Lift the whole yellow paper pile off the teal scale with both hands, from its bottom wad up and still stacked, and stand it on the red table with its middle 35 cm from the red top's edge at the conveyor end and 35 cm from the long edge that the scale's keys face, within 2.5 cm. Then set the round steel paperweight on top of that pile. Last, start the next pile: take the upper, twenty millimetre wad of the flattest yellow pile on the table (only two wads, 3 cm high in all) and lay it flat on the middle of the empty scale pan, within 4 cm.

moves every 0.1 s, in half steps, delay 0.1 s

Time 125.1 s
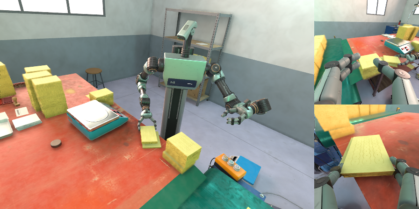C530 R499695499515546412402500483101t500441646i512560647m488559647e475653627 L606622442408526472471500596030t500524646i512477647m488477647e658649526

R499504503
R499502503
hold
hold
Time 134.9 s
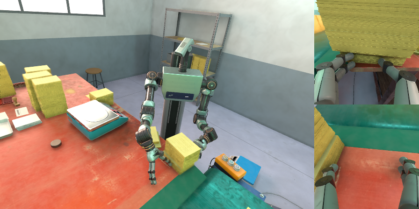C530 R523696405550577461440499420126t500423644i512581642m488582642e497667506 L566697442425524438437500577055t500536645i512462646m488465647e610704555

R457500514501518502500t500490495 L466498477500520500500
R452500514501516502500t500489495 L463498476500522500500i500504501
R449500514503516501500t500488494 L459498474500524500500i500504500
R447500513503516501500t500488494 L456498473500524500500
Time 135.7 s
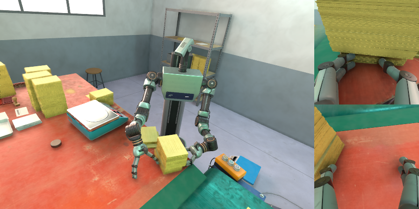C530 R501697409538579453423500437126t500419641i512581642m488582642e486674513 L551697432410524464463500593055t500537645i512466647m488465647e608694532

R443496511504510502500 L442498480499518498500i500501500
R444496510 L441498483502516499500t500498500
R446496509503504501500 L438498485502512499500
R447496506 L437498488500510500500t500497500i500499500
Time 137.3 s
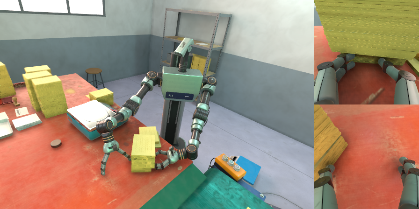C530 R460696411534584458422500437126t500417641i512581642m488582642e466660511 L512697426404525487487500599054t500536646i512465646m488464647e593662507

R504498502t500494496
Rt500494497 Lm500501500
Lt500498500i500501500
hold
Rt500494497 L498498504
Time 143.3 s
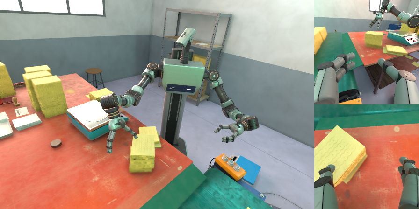C530 R472658416533588465427501432126t500417641i512581642m488582642e471639507 L610658448409524467466501594054t500536646i512465646m488465647e663669543

R607496511504524502500
R608498508504524502500
R611496509504524502500
R609496510506524501500
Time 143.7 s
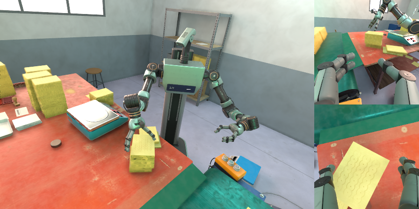C530 R495658418525589462416501446126t500417641i512581642m488582642e486648507 L610658448409524467466501594054t500536646i512465646m488465647e663669543

R609496510506524501500
R607498511504522502500
R607500511504522502500
R595504510507522503500
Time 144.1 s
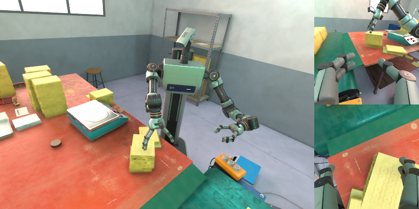C530 R519657419517591462407501462126t500418641i512581642m488582642e507650507 L610658448409524467466501594054t500536646i512465646m488465647e663669543

R588514510510518505500
R564534511516512506500
R542552513522506507500
R521566515526504507500
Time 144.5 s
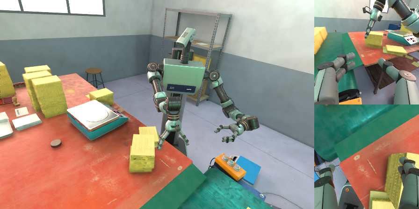C530 R537661421509594467403500475126t500418641i512581642m488582642e523647508 L610658448409524467466501594054t500536646i512465646m488465647e663669543

R513574516528502506500
R503574515524504504500
R495570515517508504500
R490566514508512502500
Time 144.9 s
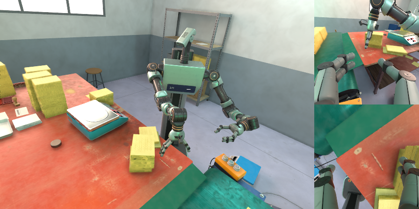C530 R541677424503599486403500478126t500418641i512581642m488582642e524644507 L610658448409524467466501594054t500536646i512465646m488465647e663669543

R485562514504514499500
R484554513502516499500
R487544509500514500500
R490530507500510500500
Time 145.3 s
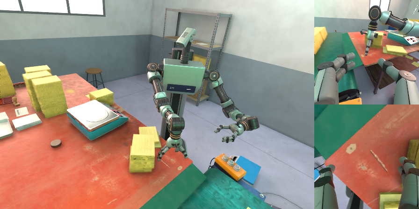C530 R538691427502600490401500488126t500418641i512581642m488582642e523649509 L610658448409524467466501594054t500536646i512465646m488465647e663669543

R493518507500506500500
R496506505
R498500504
hold
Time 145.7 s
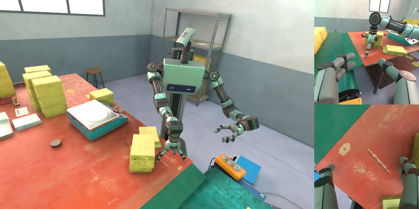C530 R537696427501600490400500493126t500418641i512581642m488582642e522651511 L610658448409524467466501594054t500536646i512465646m488465647e663669543

hold
hold
hold
R497498502
R496498501
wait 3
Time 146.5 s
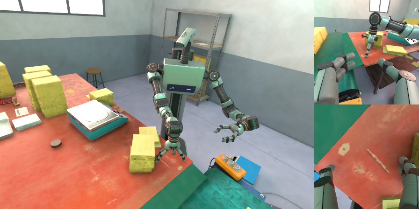C530 R537696427501600490400500493126t500418641i512581642m488582642e522651511 L610658448409524467466501594054t500536646i512465646m488465647e663669543

R495496503
R492494503
R485492503500502500500
R479488501
R475490502
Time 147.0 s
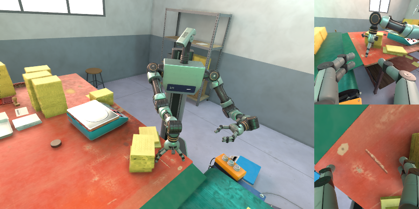C530 R535695427501600490400500493126t500418641i512581642m488582642e521651511 L610658448409524467466501594054t500536646i512465646m488465647e663669543

R472490501497500499500
R471494500498502501500
R467496497500504500500
R462498493500506500500
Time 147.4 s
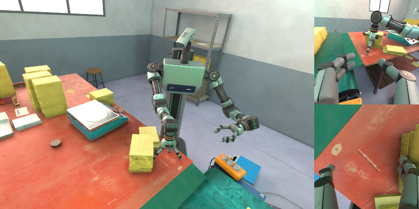C530 R530693427501599489400500494126t500418641i512581642m488581642e519653511 L610658448409524467466501594054t500536646i512465646m488465647e663669543

R457500492500508500500
R451498491500510500500
R449498491500510500500
R451498491500510500500i500502499
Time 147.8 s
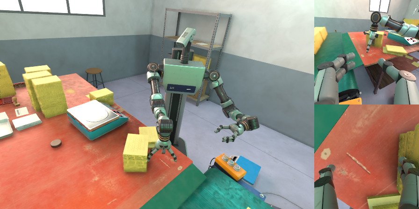C530 R521693425500599490400500500126t500418641i512580643m488581643e513652509 L610658448409524467466501594054t500536646i512465646m488465647e663669543

R452498493500512500500i500503499
R451498494500512500500
R451498494500510500500
R453498494500510500500
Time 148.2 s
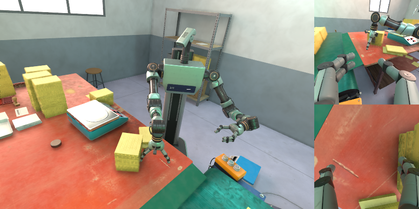C530 R512693423499599490400500508126t500418641i512580643m488581643e508651507 L610658448409524467466501594054t500536646i512465646m488465647e663669543

R460498497499508498500i500504498
R471498500497506499500
R481498500498504501500
R489498502i500504498
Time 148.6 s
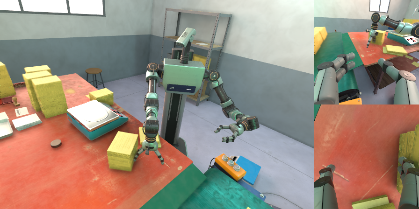C530 R504693422499599489401500514126t500418641i512580643m488581643e503650506 L610658448409524467466501594054t500536646i512465646m488465647e663669543

R495498503500502500500
hold
hold
R495498503
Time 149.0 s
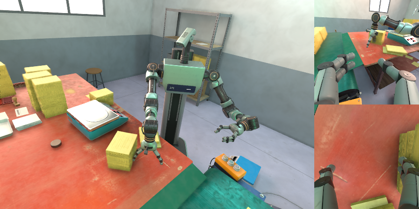C530 R502693422498599489401500515126t500418641i512581643m488581642e502650506 L610658448409524467466501594054t500536646i512465646m488465647e663669543

R489498502500502500500i500505498
R479498501500504500500i500505497
R472498501500506500500
R465498501502508499500
